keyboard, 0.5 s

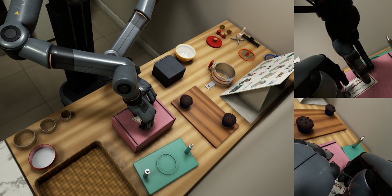R 72 725 401, -14 98 13, 87 19 -45, 24, tips 17 26 124, 25 66 124, 6 66 124, -14 68 121. L 84 724 454, 36 88 -31, -77 47 43, 12, tips 18 -34 122, 25 -63 124, 6 -63 125, -14 -63 121. Base. Camera 819, 11 82 56, 99 -13 0

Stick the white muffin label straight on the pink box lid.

R> a2 f2 w1 e5 z4 index 0 2 0 middle 0 1 1 L> d2 f5 s1 e5 z10 thumb -1 4 0
